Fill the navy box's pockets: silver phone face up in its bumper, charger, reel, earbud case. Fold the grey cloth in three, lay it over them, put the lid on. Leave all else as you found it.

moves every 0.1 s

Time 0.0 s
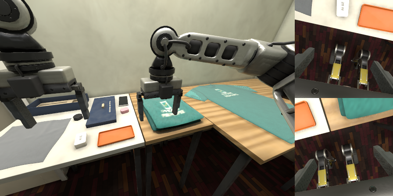C527 R516552316500600500596500528110e586509307 L450542297500600500596500528110e400499247 E484527

hold
R500497500 L500497500
R500490500e500491500 L500490500e500491500
R500482500e500482500 L500482500e500482500
R500477500e500478500 L500477500e500478500
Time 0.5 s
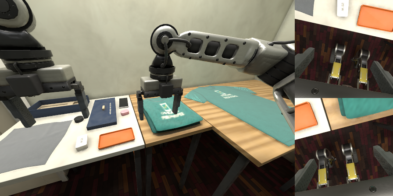C527 R516551316500600500596500528110e586510307 L450541297500600500596500528110e400500247 E484527

R500477500e500478500 L500477500e501478500
R500480500e500479500 L500479500e500479500
R500486500e501482501 L500486500e499482500
hold
hold
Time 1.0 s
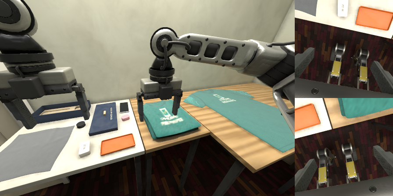C527 R516553316500600500596500528110e586509307 L450543297500600500596500528110e400499247 E484527

R500500500 L500500500
hold
hold
hold
B500500505
B500500514
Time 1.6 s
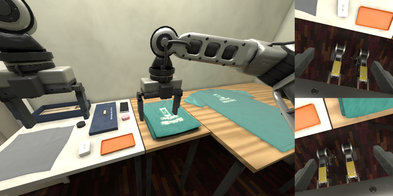C527 R516552316500600500596500528110e586509307 L450542297500600500596500528110e400499247 E484527

B500500524
L499500500 B500500532
R499500500 B500500540
B500500548
L499500499 B500500555
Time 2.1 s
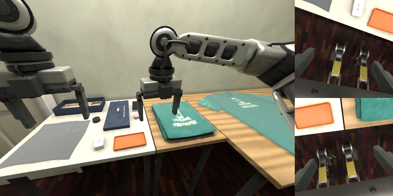C527 R515552316500600500596500528110e586509307 L450542297500600500596500528110e400499247 E484527

B500500562
B500500567
B500500572
B500500575
R499500500 B500500578
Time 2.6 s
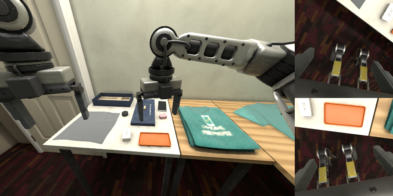C527 R515552316500600500596500528110e586509307 L450542297500600500596500528110e399499247 E484527

B500500580
B500500580
B500500579
B500500578
B500500576
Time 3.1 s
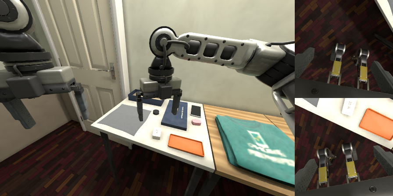C527 R515552316500600500596500528110e583509309 L450542297500600500596500528110e399499244 E484527

B500500572
B500500566
B500500561
R501500500 B500500555
B500500548
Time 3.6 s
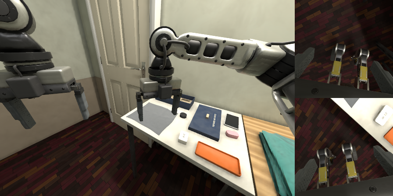C527 R515552316500600500596500528110e584509308 L450542297500600500596500528110e399499245 E484527

B500500540
B500500531
B500500522
R501500500 L501500501 B500500514
B501500505
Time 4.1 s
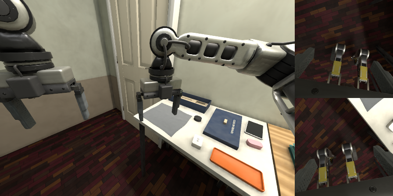C527 R515552316500600500596500528110e586509307 L450542297500600500596500528110e400499247 E484527

B507500493
B517500480
B528499468
R501501501 L501501502 B539498457
B548498447
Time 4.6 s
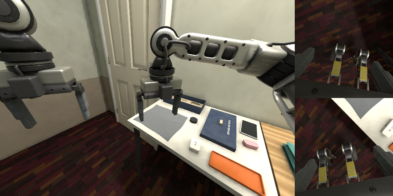C527 R516552316500600500596500528110e586510307 L450542297500600500596500528110e400499248 E484527

B555497439
R500500501 L500500501 B560497433
B564496430
B565496428
B564495429
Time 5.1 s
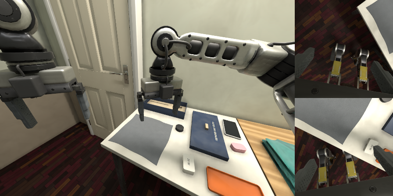C527 R516552316500600500596500528110e586509306 L451542297500600500596500528110e400499247 E484527

B560496432
B555496438
B549497445
B541498454
B531499465
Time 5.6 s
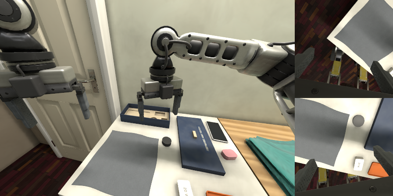C527 R516552316500600500596500528110e586509306 L451542297500600500596500528110e400499247 E484527

B520500477
B509500490
R499499499 L499499498
hold
hold
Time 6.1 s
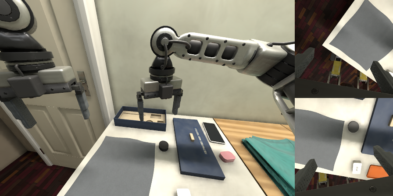C527 R516552316500600500596500528110e586509307 L450542297500600500596500528110e400499247 E484527

hold
E500501
E507514
E520539
E534564
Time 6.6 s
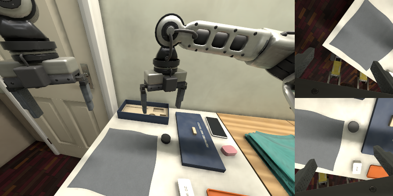C532 R520550316500600500597500524110e590507303 L454540300500600500597500524110e401496253 E487532

E538573
E530558
hold
hold
hold
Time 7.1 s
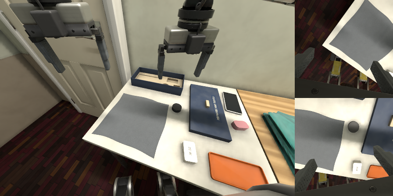C546 R531544316500600500599500511110e599501295 L464534309500600500599500511110e405491268 E494546

hold
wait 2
R502501500
R511504501500502500500
R521508503500504500495
R533513505500506500500
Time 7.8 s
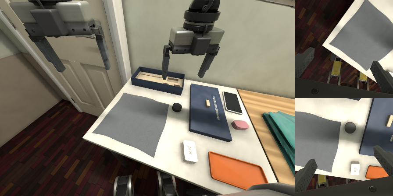C546 R534545316500600500600500509110e603503293 L464534309500600500599500511110e405491268 E494546

R542517507500507500494
R546518507500508500500
R547518507500508500497e529516475
R548518507500508500500e526515474
R548518507500509499496e524516474
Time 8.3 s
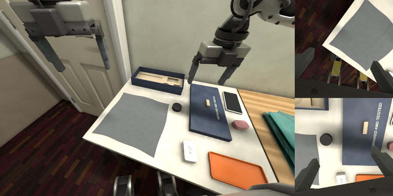C546 R561555321499600500600501493100e619513280 L464534309500600500599500511110e405491268 E494546

R547519507500509499500
R547518508500508500500
R547518508500508500500
R547519507500508499494
R547519507500508499500
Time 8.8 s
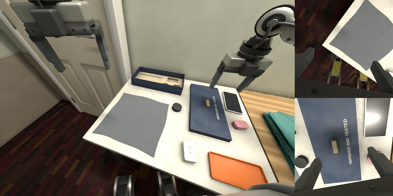C546 R587566325500600500597500478090e629522267 L464534309500600500599500511110e405491268 E494546

R547518507500509500500
R544517507500508500500
R540515506500507499496
R530511505500506499500
R520508503501504500500
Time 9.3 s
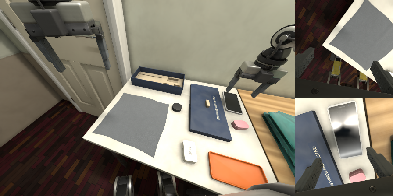C546 R609575328500600499593500464086e632526261 L464534309500600500599500511110e405491268 E494546

R510504501
hold
hold
hold
hold
R502511505
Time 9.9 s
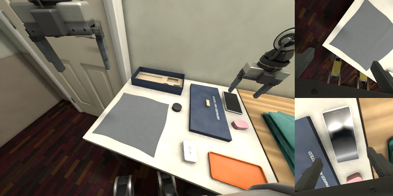C546 R612576329500600500593500463086e632527260 L464534309500600500599500511110e405491268 E494546

R504523509
R504531509499500499500
R504533508
R502528505e497501505
R501520501e499500502
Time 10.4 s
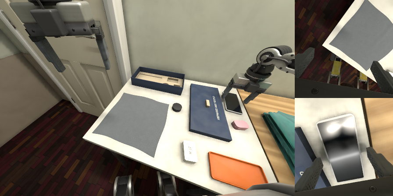C546 R614591333501600499593499463086e631528264 L464534309500600500599500511110e405491268 E494546

R500510500e499499501
hold
hold
R500500500500500500460
R500500500500500500460
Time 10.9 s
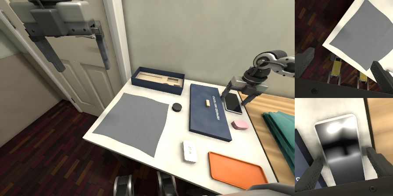C546 R614594333501600500593499463075e631528264 L464534309500600500599500511110e405491268 E494546

R500500500500500500460
R500500500500500500490
R500500500500500500490
R500500500500500500490
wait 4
R500489500
R500477500
R500467500
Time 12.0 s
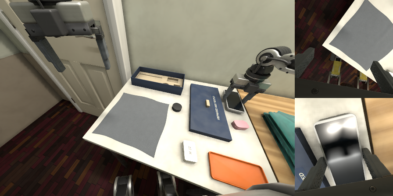C546 R614591333501600500593499463070e631527263 L464534309500600500599500511110e405491268 E494546

R500464500
R500470501
R500479500
R499490500
R499497500
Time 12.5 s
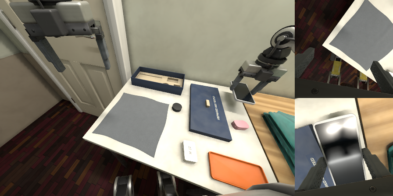C546 R614576333501600500593499463070e631525263 L464534309500600500599500511110e405491268 E494546

R500499500
hold
B498500500
B490500497
B477500492
B462500486
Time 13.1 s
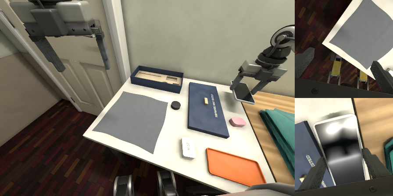C546 R614576333501600499593499463070e631525260 L464534309500600500599500511110e406491266 E494546

B451501482
B446501481
B448501482
B456501484
B469500488
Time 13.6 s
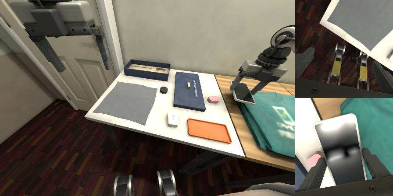C546 R614575333500600500593499463070e631525264 L464534309500600500599500511110e405491269 E494546

B485500494
hold
hold
hold
hold
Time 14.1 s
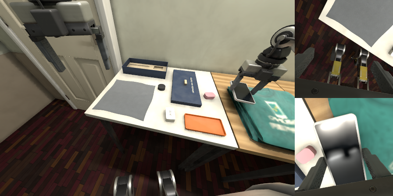C546 R614575333501600500593499463070e631525263 L464534309500600500599500511110e405491268 E494546

hold
R495500499500506500500
R489501498500512500500
R484502497500518500500
R480503496500524500500
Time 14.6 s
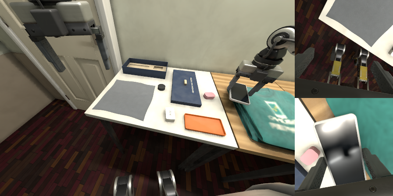C546 R609576332501600500585499447070e631525264 L464534309500600500599500511110e405491268 E494546

R478504495500526500500
R478504495500527500500
R478503495500527501500
R477503496500527501500
R477504496500527500500
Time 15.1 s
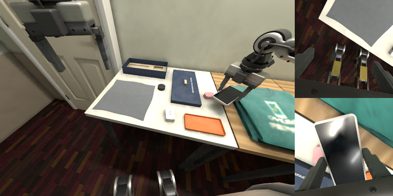C546 R599578330500600500553500415070e630525265 L464534309500600500599500511110e405491268 E494546

R477504495500527500500
R477503495500528500500
R478503495500527500500e497496506
R479503496500525500500e497494506
R481502496501523500500
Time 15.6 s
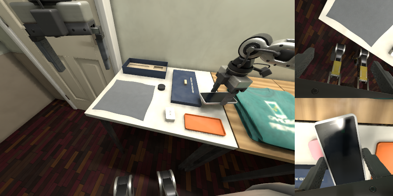C546 R585581327500600499499499400070e628524269 L464534309500600500599500511110e405491268 E494546

R486502497501517500500
R491501498500511500500
R495500499500506501500
R499500500
R501500500500500500500
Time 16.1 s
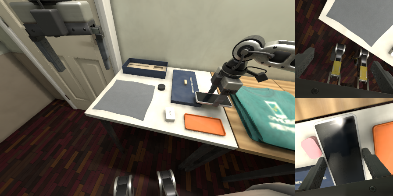C546 R580581326500600500480500402070e627524271 L464534309500600500599500511110e405491268 E494546

hold
R499499499
R493499490501500500500
R486500479502500500500
R479500468503500501500
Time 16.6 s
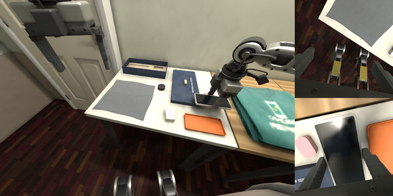C546 R577581321500600502480502402070e628524269 L464534309500600500599500511110e405491268 E494546

R474501461503500501500
R473503458503500501500
R474505461503500501500
R484512475
R494518490
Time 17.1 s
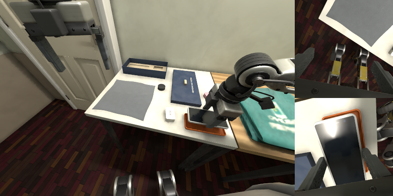C546 R565584302499600508480508402070e630526265 L464534309500600500599500511110e405491268 E494546

R499517498
R500511499
R502505497
R504502495
R503502495496500499500
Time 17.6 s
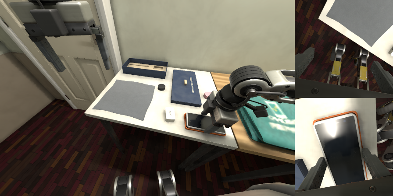C546 R565590300498600507480507402070e631528264 L464534309500600500599500511110e405491268 E494546

R502503498493500498500
R501504500495500499500
R500504500497500499500
R500503500
R500502500500500500500
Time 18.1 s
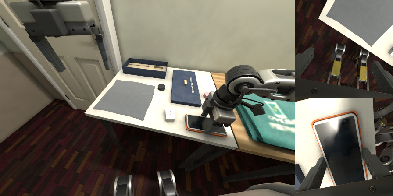C546 R566592300501600500480500402070e629527267 L464534309500600500599500511110e405491268 E494546

hold
hold
R500503500500500500510
R500503500500500500507
hold
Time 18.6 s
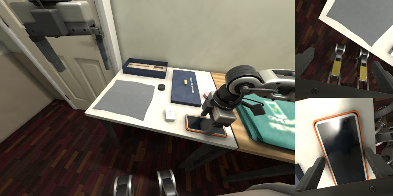C546 R566592300500600500480500402078e629528267 L464534309500600500599500511110e405491268 E494546

hold
R500501500
R500497500
R500496500500500500468
R500497500
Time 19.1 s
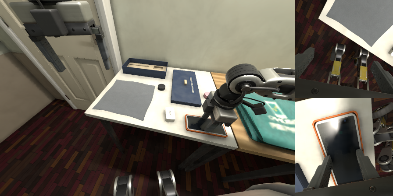C546 R566591299500600499480499402045e629527267 L464534309500600500599500511110e405491268 E494546

hold
hold
R500502501
R500505500
R500507500
R500508500
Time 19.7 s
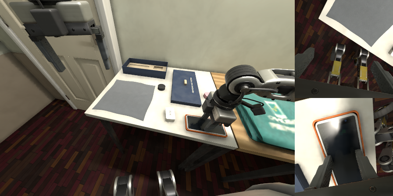C546 R566591300500600500480500402044e629528267 L464534309500600500599500511110e405491268 E494546

R500510500500500500500
hold
R500507500
R500501499e501497499
R500496499
